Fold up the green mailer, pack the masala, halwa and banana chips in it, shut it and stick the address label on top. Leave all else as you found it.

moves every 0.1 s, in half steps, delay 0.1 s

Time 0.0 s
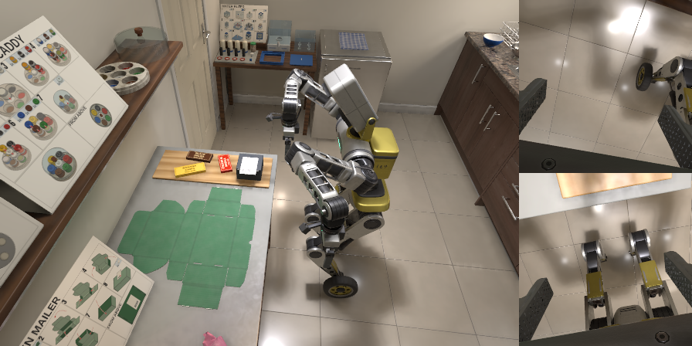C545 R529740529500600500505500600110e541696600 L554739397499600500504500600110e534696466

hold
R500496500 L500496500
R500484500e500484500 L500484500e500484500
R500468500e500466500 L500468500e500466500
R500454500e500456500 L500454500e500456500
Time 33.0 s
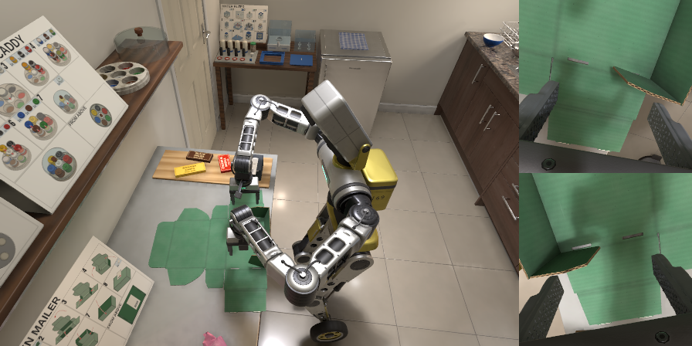C545 R476764471502600500400502496088e498694537 L479764404502600501600498504088e526705350

R412542536e493526493 L414542459
R412548532500500500500 L415550461498500500500
R419546528500500500500 L423548464498500498500
R450528517 L452532477
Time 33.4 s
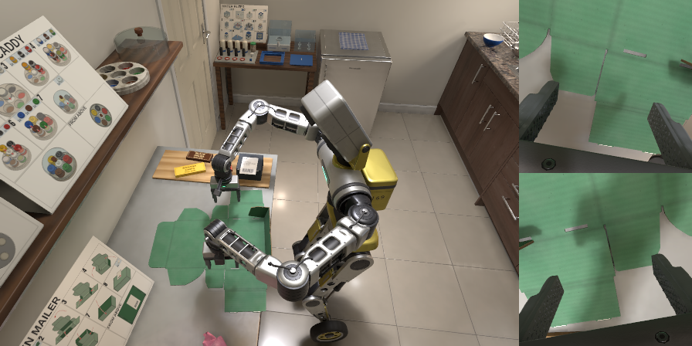C545 R460773477504600500400504496088e496701535 L463772397504600500600496504088e519710358

R483510506
hold
L500500500500500502500
hold
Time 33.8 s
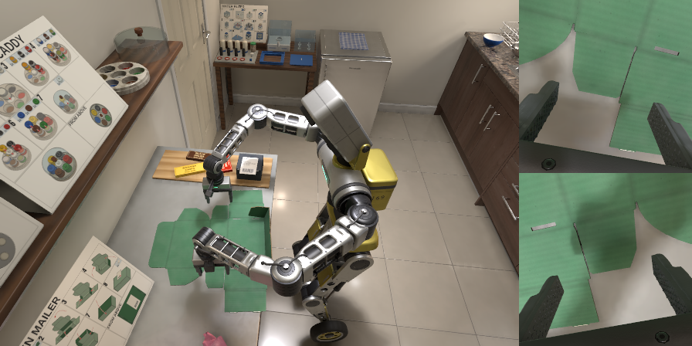C545 R456775479503600500400503496088e496702535 L459775395504600500600496504088e518711359

hold
hold
R500498498
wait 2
R500500498
hold
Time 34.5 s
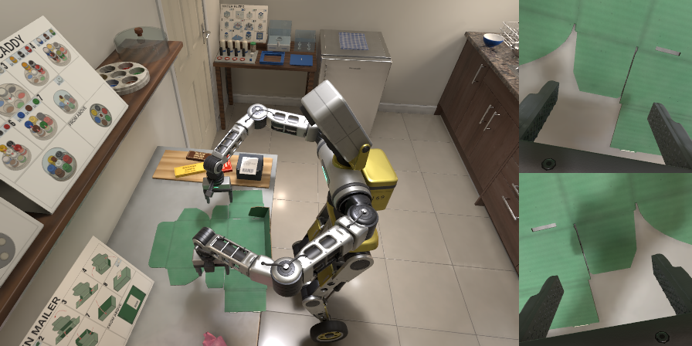C545 R456775479503600500400503496088e496702534 L458775395504600500600496504088e518711359

hold
R498528502
R496556502
R496566502
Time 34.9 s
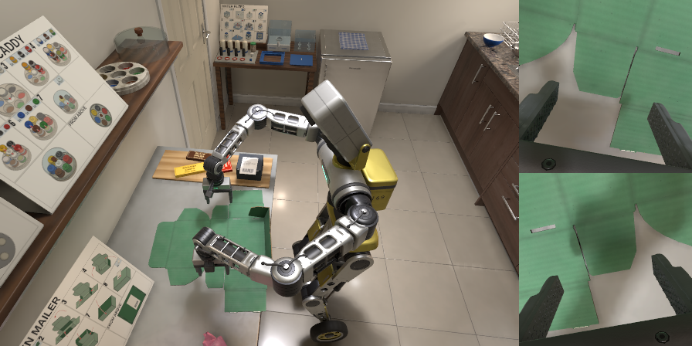C545 R455779479503600500400503497088e496706533 L459775395503600500600497504088e518711359

R496562504e495530487
R498546502e497520490
R500528500500500500500e499514492 Le498492500
R500522500e499510494
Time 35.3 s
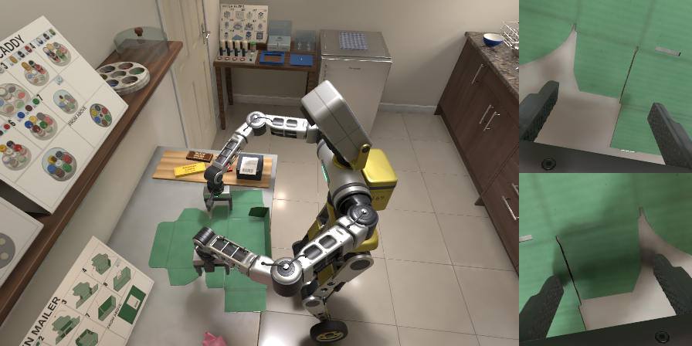C545 R454790479503600500400503497088e495711531 L458775395504600500600496504088e518711359

R500522502
R500522502
R500522502500500498486
hold
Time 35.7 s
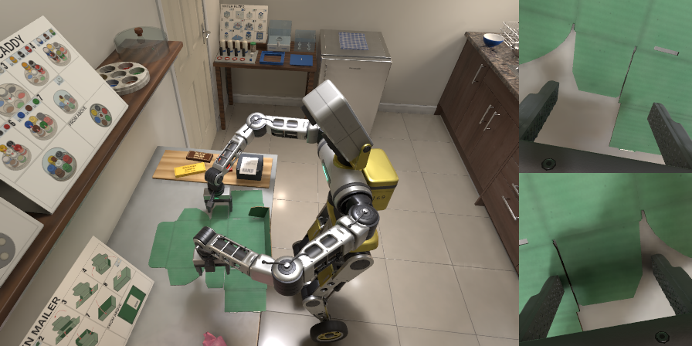C545 R454791479503600500400503497087e495711531 L459775395503600500600497504088e518710359

hold
hold
hold
hold
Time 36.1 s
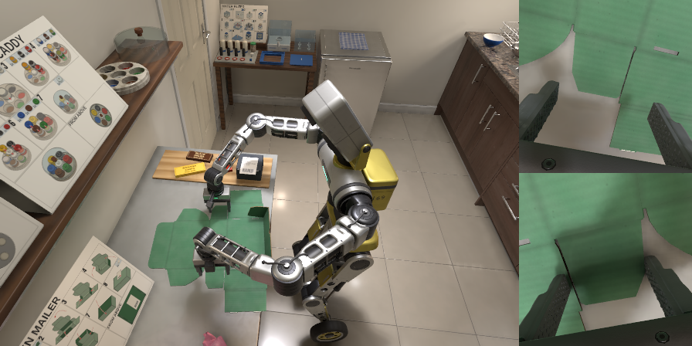C545 R454791479503600500400503497074e495711531 L459775395503600500600497504088e518710359

R502522502502500502500
R502516502500500516500
R502510502499500528500
R502512502500500522500
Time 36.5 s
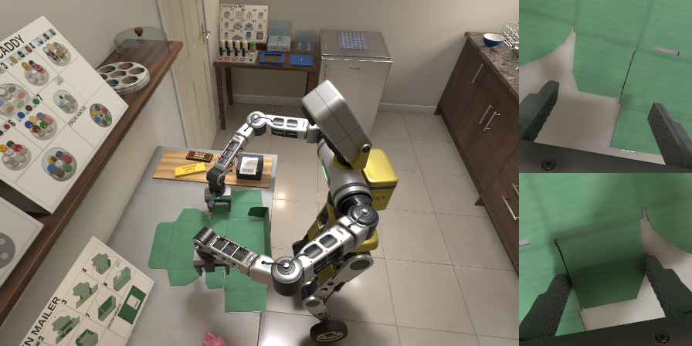C545 R454790479493600500400493497074e496708534 L459775395503600500600497504088e518710359

R502516502499500510489
hold
hold
hold
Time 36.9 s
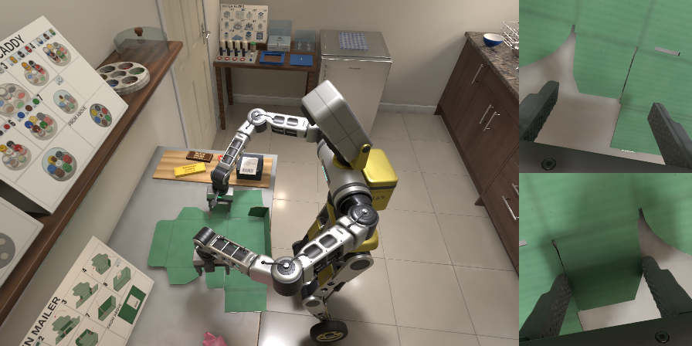C545 R454790479490600499401490497069e496708535 L459775395503600500600497504088e518710359

hold
R504520502502500502493
R504518502502500504504 L500504502
R504514502502500516500 L500526502500500502500
R504510502501500528500 L500548504500500504500
R504508502499498532500 L502558504500500504500
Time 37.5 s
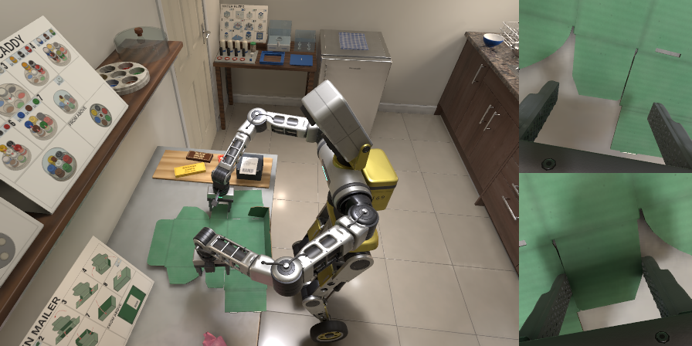C545 R454789479483599500402483497069e497706537 L459779395502600500600498504088e519713359

R504508504499498532500 L500556504500500504500
R504508504499498532500e505492513 L498546502
R504508502499498530500 L498532500
R502512502500498520500 L498516500
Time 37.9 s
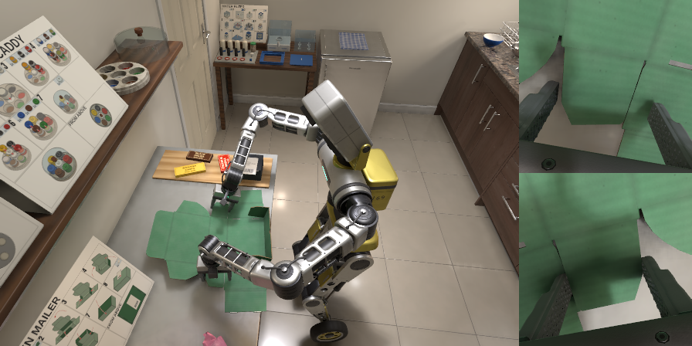C545 R455787479462592499408462498069e498703540 L459789396500600500600500504088e519717359

hold
hold
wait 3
L498502500
hold
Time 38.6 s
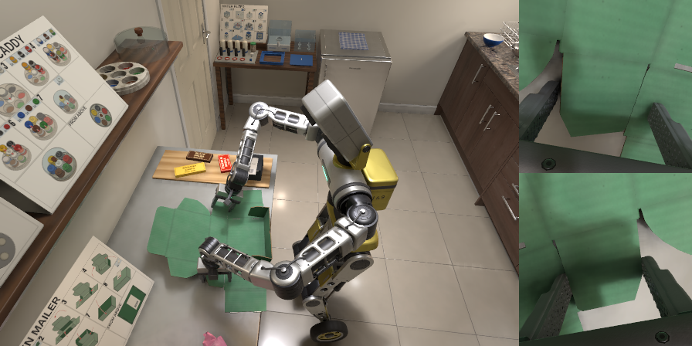C545 R455787479457590498410457498069e498703540 L459790396500600500600500504088e519718359

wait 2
L496506502500500500480
L496512500500500500479
R500516504 L498514500
R500516504502500504510 L500516500
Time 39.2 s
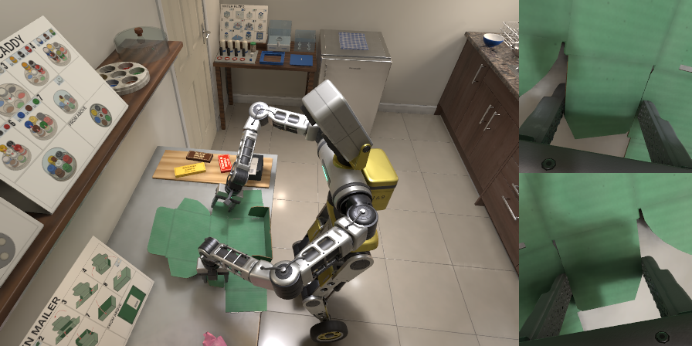C545 R455787479457590498410457497069e498703540 L459791396500600500600500504068e518718360

R500508504502500504508
R500500504500498504514 L500516500
hold
R504508502502500500500
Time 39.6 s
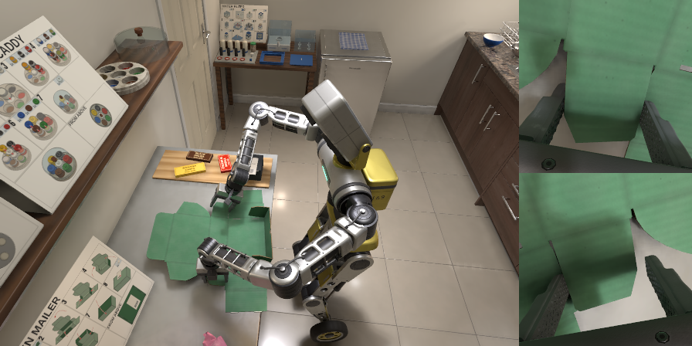C545 R455785479456590498410456497082e498703541 L458791396501600500600499504069e518718360

hold
R504508504500500496500 L500516500499500506497
R503498514490500481500 L502512498500500520500
R502486524479498468500 L502508498499500534496
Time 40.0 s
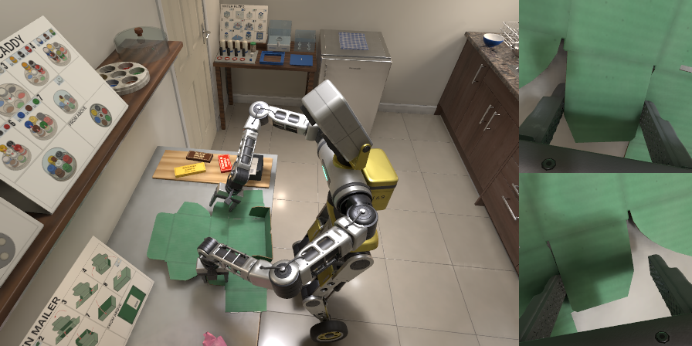C545 R455785479458591497409458497082e499702543 L459791396499600500600501503068e519718358

R497476528473498463500 L504506498498500540500
R497478530474498461500 L504506498498500542505
R497482530474498459500 L506506499500500540500
R499484530474498459500 L506508497500502540500
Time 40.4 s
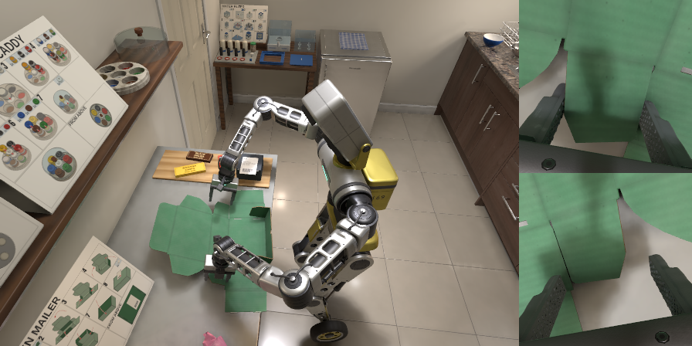C545 R455781486485597479401485502083e504704553 L459788396471596498596529504068e527717349

R504478522472496459500 L508508497500502540500
R508472517472496461500 L508508497498502542505
R509470513474498461500 L510508497498502540500e534518477
R509472509475498463473 L510510497498502540504
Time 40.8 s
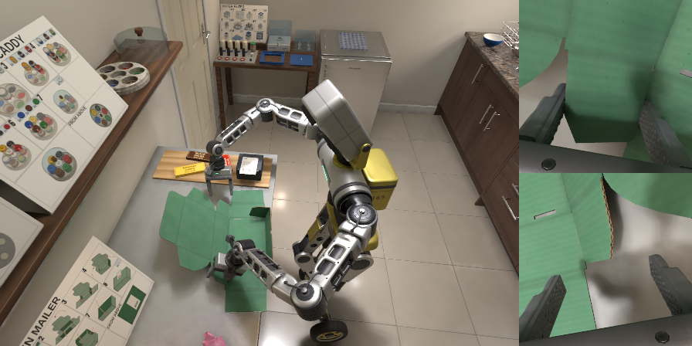C545 R457775491514590459401516500083e505710554 L461785396444583498583556504067e535719343

R511496491484498476500 L512512497496502538500
R511522473 L512514497496504536500
R510534465e491508485 L508518497498504522500
R507536467
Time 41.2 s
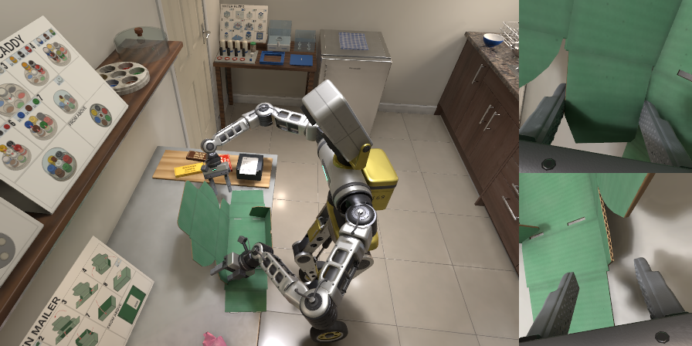C545 R459776488527583451404529497056e503713551 L462783396424565497565576504067e541724341

R509538471
R511538475500500500460
R506524484500500500460
R501508494500500500460
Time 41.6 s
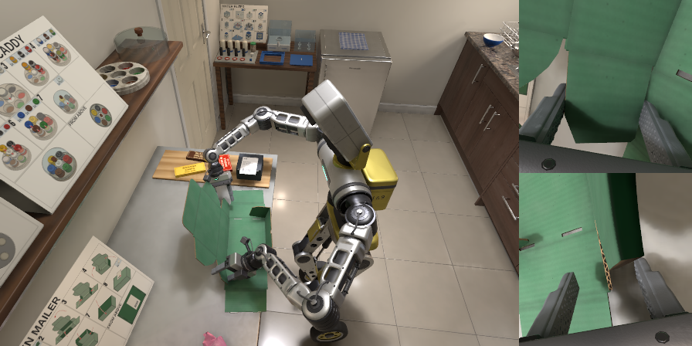C545 R462783482527583451404529496032e502716549 L462783397423564497564577503067e541724340

R498500500500500500483
hold
hold
hold
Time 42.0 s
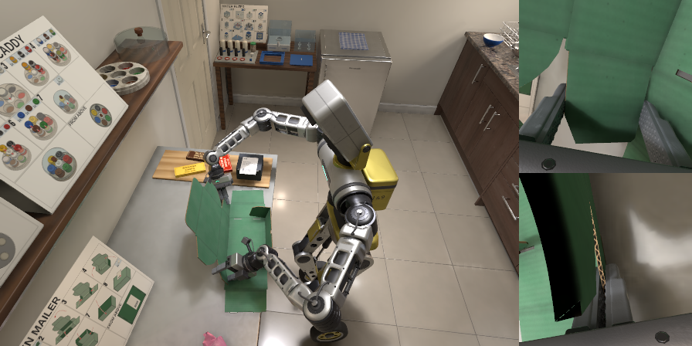C545 R462784482529582451405532497003e502717548 L463783397422562498562578503067e542724340

hold
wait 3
R494502499
R490502499
hold
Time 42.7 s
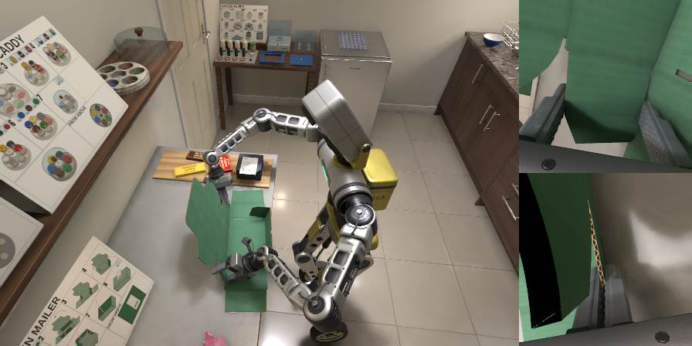C545 R462784482530582451405532496003e502717548 L463783397422562498562578503067e542724340

hold
hold
L502516496497500494510
L502506496497500494513
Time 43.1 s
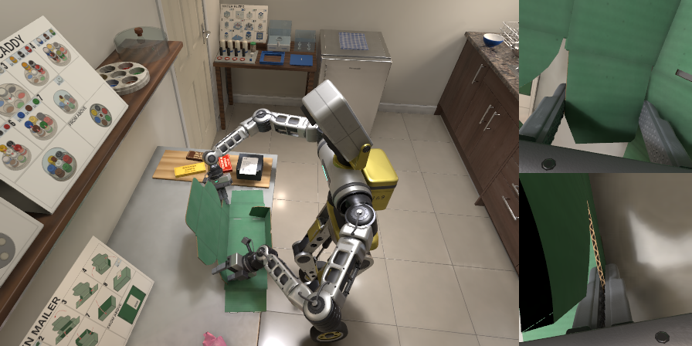C545 R461784482530582451405532496002e502717548 L462782397421562498561579503074e542724340

L506508497
L508508497
hold
L507510493499502494505
